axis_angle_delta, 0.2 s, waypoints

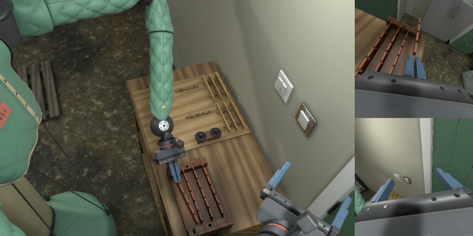R 879 -307 691, 65 75 -12, 76 -65 7, 110. L 622 -26 133, 25 -75 -61, -91 -40 12, 5. Camera 612 -566 1285, 1 58 -81, 100 -2 0

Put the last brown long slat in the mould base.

right position: 0.0 0.0 0.0; rotation: -0.53 -0.85 0.05 0.1
left position: 0.8 -0.7 -1.0; rotation: 0.33 -0.67 -0.67 7.5; gripper: 0.0
